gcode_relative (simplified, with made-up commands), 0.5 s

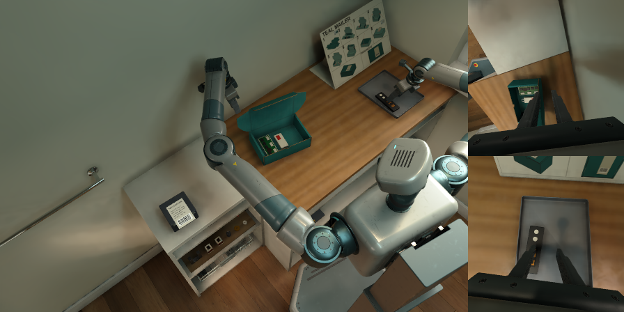R 605 -591 32, 31 3 -95, 7 -100 -1, 54. L 780 167 240, -1 -21 -98, 100 0 -1, 30. Base. Camera -189 553 1455, 52 -18 -84, -45 -89 -9

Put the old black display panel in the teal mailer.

T1 G91 G1 X-10.2 Y28.1 Z17.4
T2 G91 G1 X-0.1 Y0.2 Z0.1
